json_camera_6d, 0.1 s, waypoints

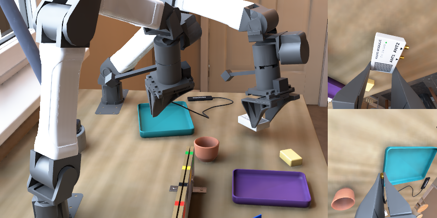R -23 7 1122, 6 74 67, -37 -61 70, 7. L 238 30 1157, 15 96 23, 85 -25 47, 44. Camera 538, -3 -92 -40
{"right": {"position": [-0.023, 0.007, 1.122], "rotation": [-0.926, 0.290, -0.241, -0.372, -0.606, 0.703], "gripper": 0.007}, "left": {"position": [0.238, 0.030, 1.157], "rotation": [-0.511, -0.121, 0.851, 0.845, -0.249, 0.472], "gripper": 0.044}}

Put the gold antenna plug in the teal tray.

{"right": {"position": [-0.023, 0.007, 1.122], "rotation": [-0.926, 0.290, -0.241, -0.373, -0.606, 0.703], "gripper": 0.000}, "left": {"position": [0.239, 0.048, 1.165], "rotation": [-0.509, -0.128, 0.851, 0.848, -0.246, 0.470], "gripper": 0.034}}
